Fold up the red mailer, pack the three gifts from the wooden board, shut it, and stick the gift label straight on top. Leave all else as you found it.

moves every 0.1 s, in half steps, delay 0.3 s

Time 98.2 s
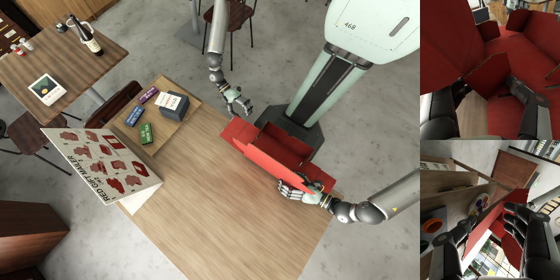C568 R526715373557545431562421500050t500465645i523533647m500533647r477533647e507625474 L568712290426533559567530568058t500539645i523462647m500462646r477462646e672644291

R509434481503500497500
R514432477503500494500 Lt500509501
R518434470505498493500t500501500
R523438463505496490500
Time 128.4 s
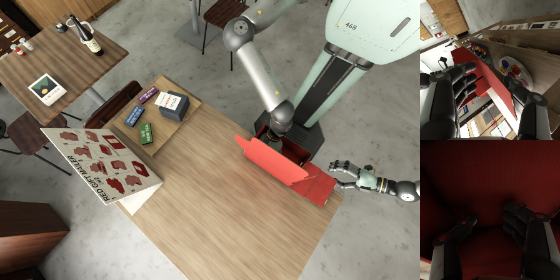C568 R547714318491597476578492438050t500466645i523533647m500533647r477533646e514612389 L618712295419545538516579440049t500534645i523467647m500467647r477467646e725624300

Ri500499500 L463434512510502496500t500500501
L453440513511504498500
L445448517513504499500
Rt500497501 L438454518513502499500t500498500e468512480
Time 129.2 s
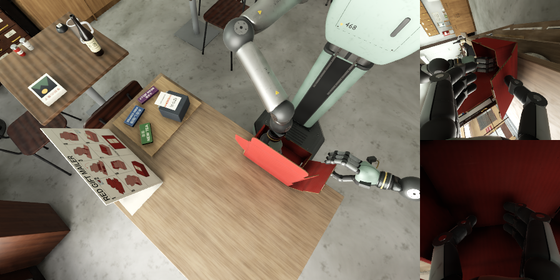C568 R547714318491597476578492438050t500465645i523533647m500533647r477533646e514612389 L602686299422543545518585450051t500536646i523467647m500467647r477467646e722620297

L444506516508502506500
L471518504509504510500
L495526494511504515500
Rt500505500i500499500m500498500r500498500 L513536485509504513500t500502501
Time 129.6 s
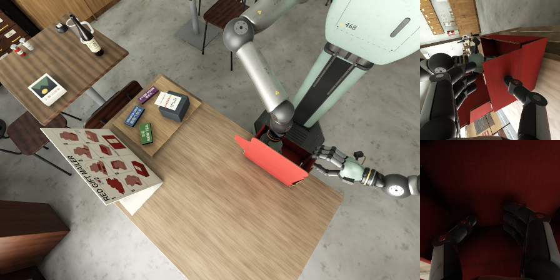C568 R547714318491597476578492438050t500465645i523533647m500533647r477533646e514612389 L588683303423539550517589457050t500535645i523467647m500467647r477467646e713626293

Rt500512498i500496499m500495499r500495499 L528542480t500503502
Rt500519497i500492499m500492499r500492499 L522548486496498496500
Rt500519497m500493499r500493499 L507552499488494484500t500502501
Rt500515497i500494499m500497499r500497499 L489546512480492475500
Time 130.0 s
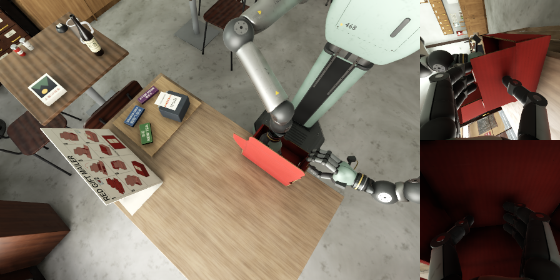C568 R546714318490596476579493439055t500460645i523532646m500533647r477533646e514612389 L586687301421530554510592463047t500532644i523466647m500467647r477467646e709631293

Rt500504499i500499500m500501500r500501500 L482538519476490471500i500503500
Rt500493502i500502502m500504501r500504501 L483542520476490471500t500499500i500502501m500502500
Rt500488503i500508503m500507502r500507502 L485544519481492476500t500493499i500507501m500507500r500502500
Rt500488503i500511504m500506501r500506501 L485536519489496488500
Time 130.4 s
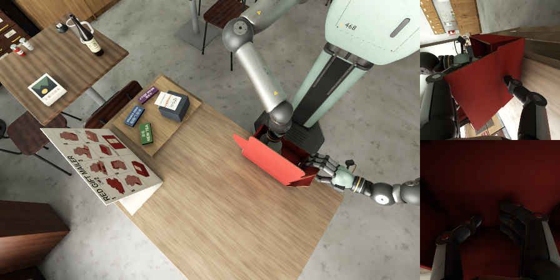C568 R547715317492596475578491439031t500476643i523527645m500525646r477525645e513612390 L588696299423541549519588456053t500535645i523460646m500464647r477467646e708631293

Rt500489502i500513503
Rt500490502i500512503 L492506512t500487498r500502500
Rt500490502i500512502 Lt500486498
Rt500490502 Lt500485498r500502500
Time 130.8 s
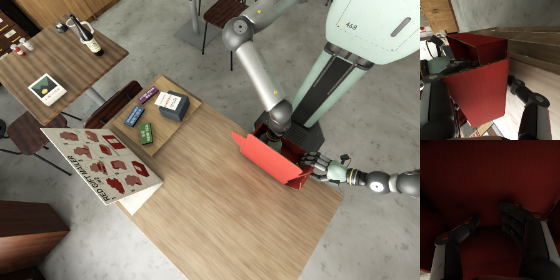C568 R547715318492596475578491439042t500471644i523527645m500531647r477531647e513612390 L587701300430561538537576447060t500540645i523457646m500462646r477468646e706631292

Ri500510501 Lt500485498i500506500m500504500
Rt500491502 Lt500484498m500505500r500502500
Lt500483497i500506500
Ri500501500 Lt500482497i500506500m500505500r500502499
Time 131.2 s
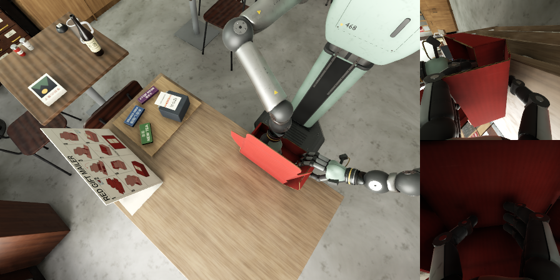C568 R547714318492596475579491439048t500467644i523535647m500533647r477533647e513612390 L586702301430561537538576447058t500539645i523459646m500464646r477470646e706631292

Ri500496499 Lt500482497i500506500m500506500r500502499
Ri500493499 Lt500481496i500506500
Lt500480496
Rt500495501 Lt500479496m500506500r500502500
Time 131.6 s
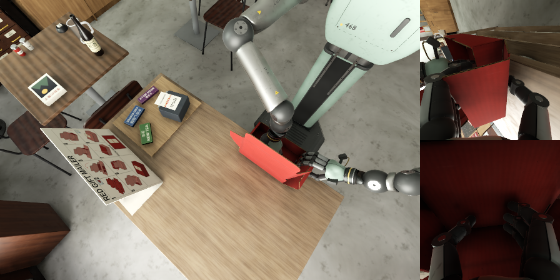C568 R547714318491596475579492439051t500464645i523540648m500533647r477533647e514612390 L586702301430561538537576447056t500539645i523460646m500465646r477472646e706631292

Li500506501
Lt500478495i500507500m500507499
Rt500496501 Lt500478495r500502499
Lt500479496i500506500m500505500r500501500
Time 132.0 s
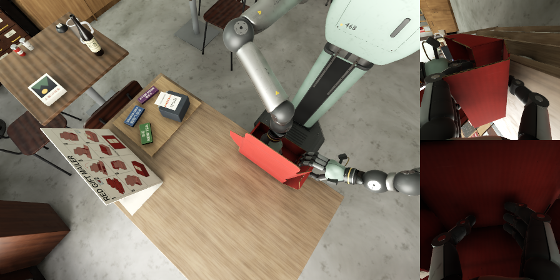C568 R547714318490597476579492439051t500464645i523534647m500533647r477533647e514612389 L586702301430561538537576447055t500538645i523461646m500466646r477473645e706631292

Rt500497501 Lt500481496i500504500m500503500
R500516506t500498501 L498494504500502506500t500491499i500502500m500501500r500499500
R500518506i500499500 L501488501502502509500t500501500i500499500m500501500
R500522506t500499501 L506482500505504512500m500499500
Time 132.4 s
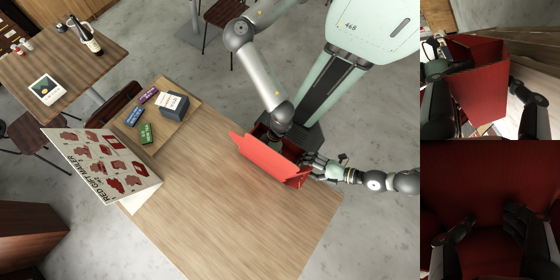C568 R547714318490597476579492439052t500463645i523533647m500533647r477533647e514612389 L586703301430561538537576447053t500538645i523463645m500467646r477475645e706631292

R500524506 L509478498506504513500i500499500r500498500
L514478495511504515500t500499500i500499500m500499500
R500526506t500499502 L518476490513504518500t500501500i500498500m500498500r500497500
Rt500500502 L522474483515506519500t500505499i500494500m500494500r500494500
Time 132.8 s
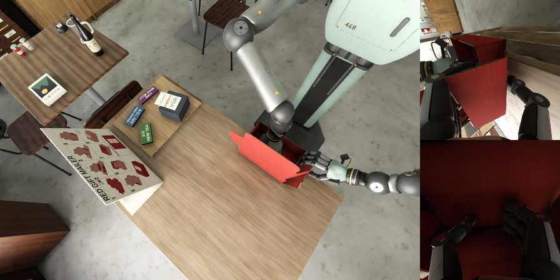C568 R547714318490596476579492439052t500463645i523534646m500533647r477533647e514612389 L587700301428556541532580449056t500541645i523462645m500467646r477475645e707631292

L527470479516508521500t500509500i500491501m500490501r500486501
L531466475515506519500t500510500i500489501m500488501r500481501
Rt500501501 L534466472512504516500t500511500i500488501m500487501r500481501
Ri500498501 L538462468509504510500m500490500r500486500
